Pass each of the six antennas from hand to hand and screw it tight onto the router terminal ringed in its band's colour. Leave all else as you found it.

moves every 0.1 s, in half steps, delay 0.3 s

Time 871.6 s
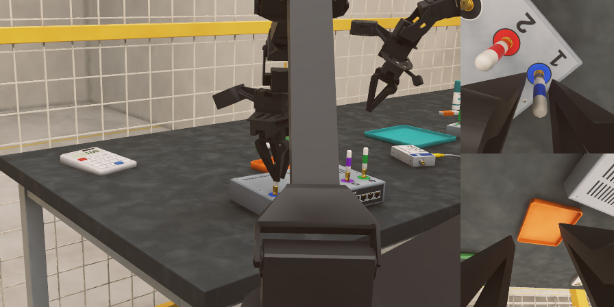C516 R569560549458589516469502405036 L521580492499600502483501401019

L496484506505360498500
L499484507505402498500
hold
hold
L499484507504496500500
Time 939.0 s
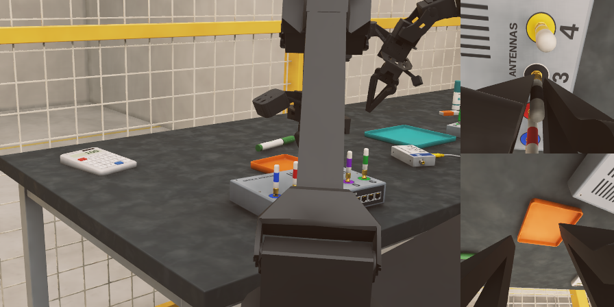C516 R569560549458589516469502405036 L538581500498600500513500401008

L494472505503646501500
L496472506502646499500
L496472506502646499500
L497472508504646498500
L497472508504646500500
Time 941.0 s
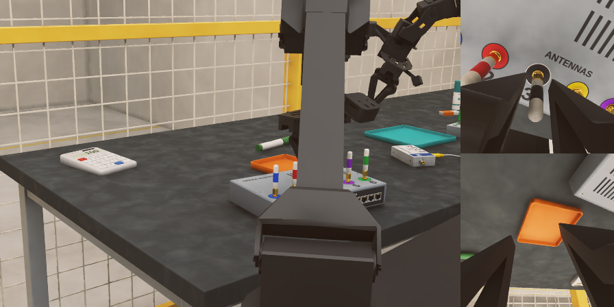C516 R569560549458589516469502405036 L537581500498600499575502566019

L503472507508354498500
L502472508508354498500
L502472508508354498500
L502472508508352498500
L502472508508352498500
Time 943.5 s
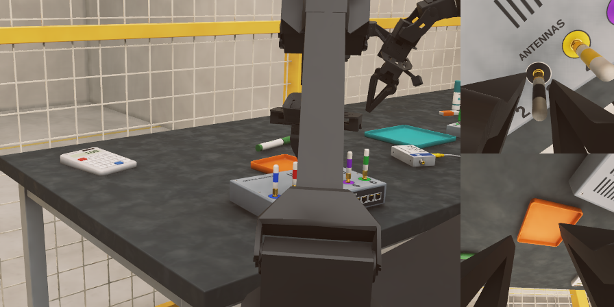C516 R569560549458589516469502405036 L537581500498600499591501458019

L500472504504632498500
L500472504504638498500
L500472504504638498500
L500472504504638498500
L498472505504640498500
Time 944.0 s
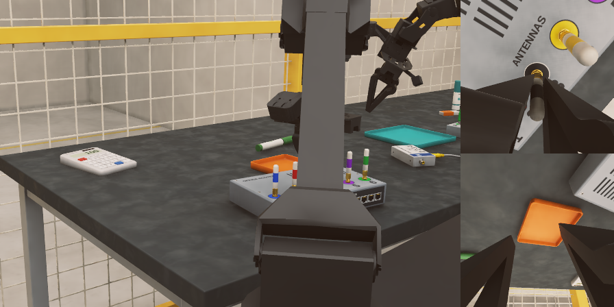C516 R569560549458589516469502405036 L537581500498600499548500412008

L498472505504640500500
L499472507504638500500
L499472507504638500500
L499472507504638498500
L499472507504640498500
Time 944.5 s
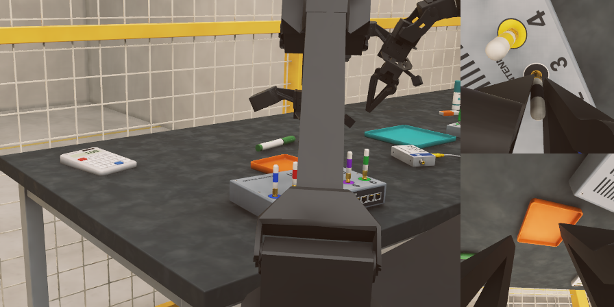C516 R569560549458589516469502405036 L537581500498600499457498410008

L499472507504640498500
L500472509504640498500
L500472509504638498500
L500472509504638498500
L500472509504640498500
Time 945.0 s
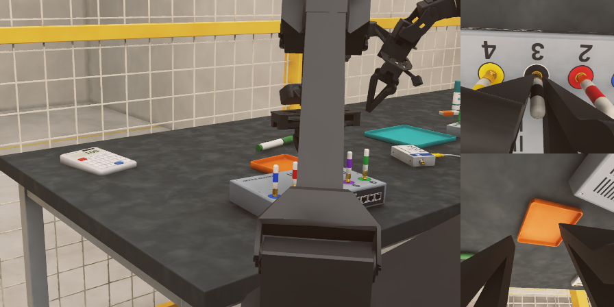C516 R569560549458589516469502405036 L537581500498600498400498493008

L502472508504640498500
L502472508504640498500
L502472510504638498500
L504472509504638498500
L504472509504640498500
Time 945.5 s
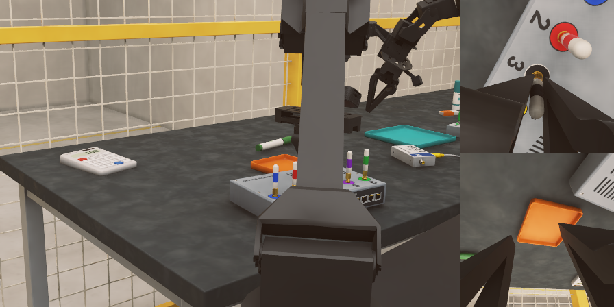C516 R569560549458589516469502405036 L537581500498600498444500583008

L504470509504642498500
L504472509504634498500
L503472507505594498500
L503472507505552498500
L503472507
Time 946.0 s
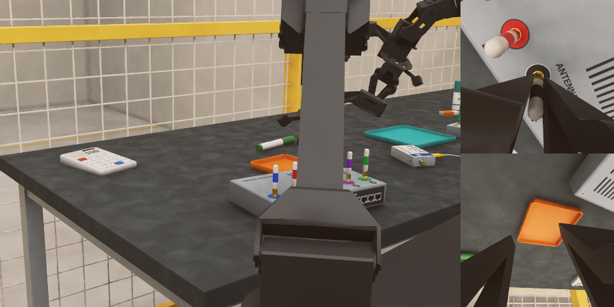C516 R569560549458589516469502405036 L537581500498600498543502590008

hold
L503472507506502499511
hold
hold
hold
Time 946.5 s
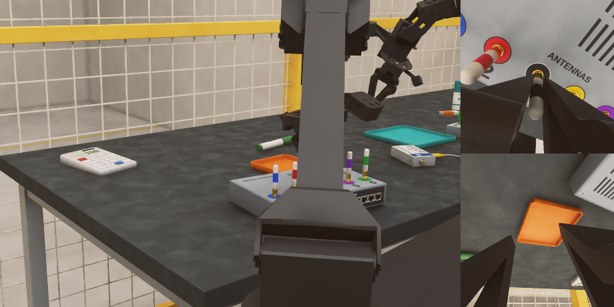C516 R569560549458589516469502405036 L537581500498600498568502573011

L503472507506492499500
L503472507506452499500
L502472505506404499500
L503474507508370498500
L502474508508366498500
L502474508508404498500
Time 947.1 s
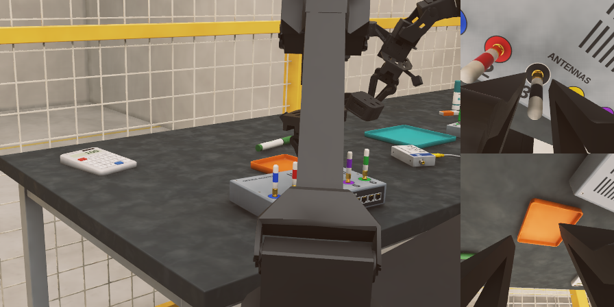C516 R569560549458589516469502405036 L537581500498600498557502582019

hold
hold
hold
L501474506506536499481
L502474505506572499500
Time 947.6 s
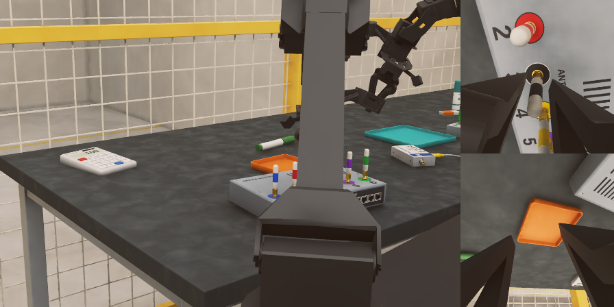C516 R569560549458589516469502405036 L537581500498600498489501599019

L502474508504602500500
L502474508504606500500
L502474508504576500500
L502474508505540498500
hold
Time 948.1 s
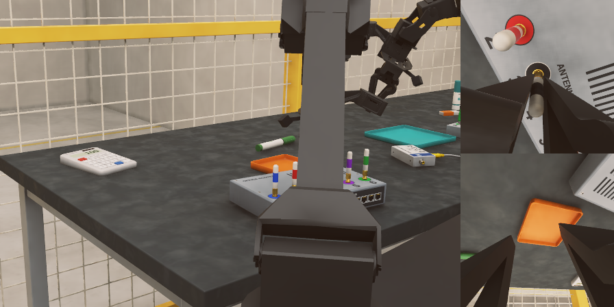C516 R569560549458589516469502405036 L537581500498600498529502596008

hold
L502474508506504499514
hold
hold
hold
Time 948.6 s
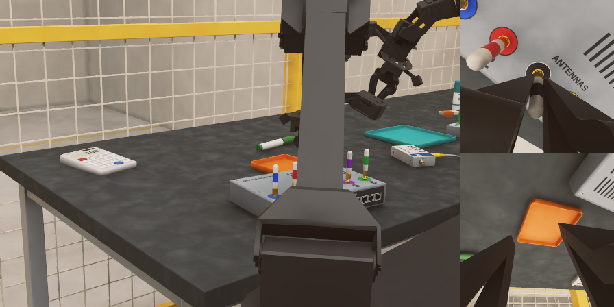C516 R569560549458589516469502405036 L537581500498600498551502586013

L502466508
L503434512513500499500
R493484499502496504500 L500396513516496497504
R481484493508478498500 L475370512521474497500
R468486484518456492500 L442358507524446495500
R450488468529422482500 L398372498525412493500
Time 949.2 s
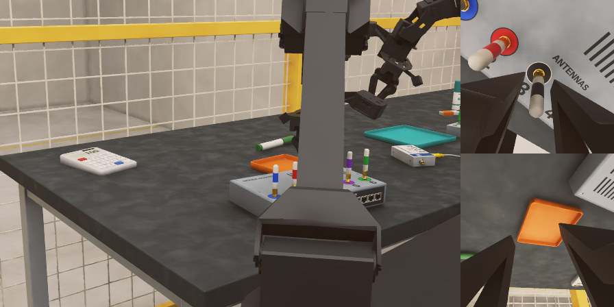C516 R569560549458589515470503405036 L537577500498600499551501586026

R439488453537394476500 L364396487524390491510
R434488442540374473500 L349412479524380489500
R435488440538368474500 L351418472525378488500
R438488436537366476500 L362416462527378488500
R442490432534366478500 L374416456527380488500
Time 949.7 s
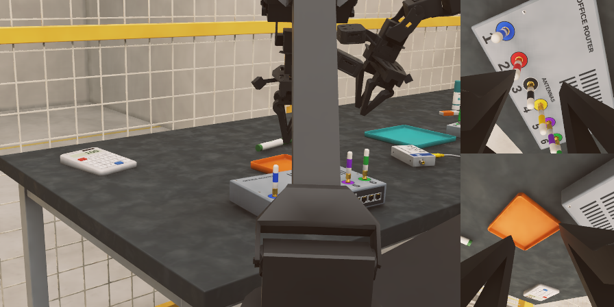C516 R562560543464593512528523407036 L519562498499600509495491599036

R447492428530364480500 L393424454525398488500
R452494425528364480500 L415438460522420490500
R457496425525362482500 L448452473515452495500
R463498424521362484500 L476460487
R469498422517360485500 L496464495509494500500
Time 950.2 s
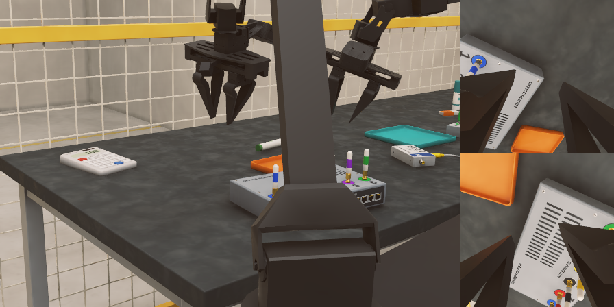C516 R551562530475597504595526483036 L494553490495598519424484563036

R473498422517360488500 L502466499
R477500420513358490500
R481500421509362491500
R486500432506382493500
R491496447502410495500
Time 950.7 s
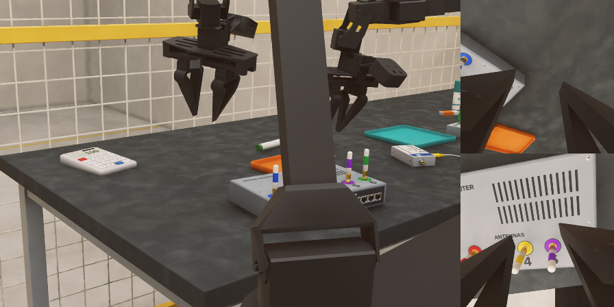C516 R546565515487599498563510577036 L491553488494598519418484555036

R494490468499446498500
hold
hold
hold
R494490496501498502485
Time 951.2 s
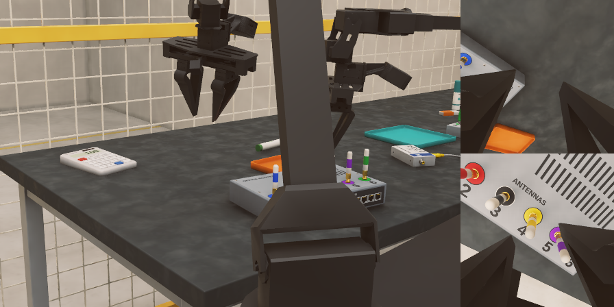C516 R545568505496600495507505600036 L491553488494598519418484555036

R496500495502498499500
R498520495503496497500
R498534492502496495500
R498532495
R496522495
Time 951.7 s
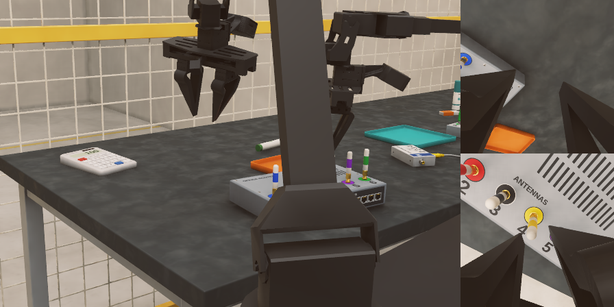C516 R545570505498600496506504600021 L491553488494598519418484555036

hold
hold
hold
hold
R497494497500548500479
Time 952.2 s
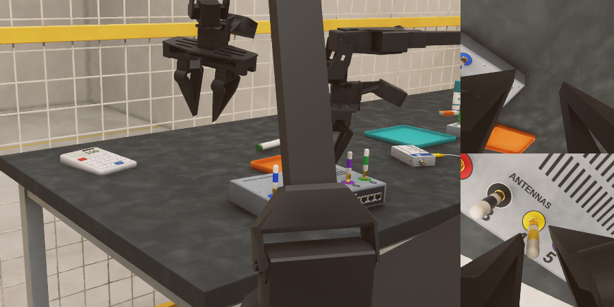C516 R545576505500600496505504600021 L491553488494598519418484555036

R496494495499598498500
R497492497499638498500
R495492498498646496500
R496492500498646496500
R497492499498646496500
R497492499500648496500
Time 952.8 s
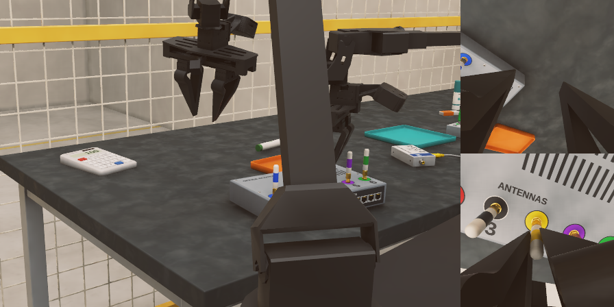C516 R545577504500600496567503575007 L491553488494598519418484555036

R497492499500648496500
R497492499500648496500
R497492499500646496500
R498492501500646496500
R500492500498646496500
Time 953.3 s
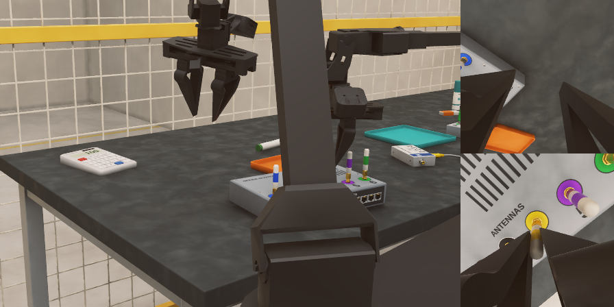C516 R545577504500600496596499473007 L491553488494598519418484555036

R500492500498646496500
R500490500498646495500
R501490497498646495500
R501490497498648495500
R501490497499648494500
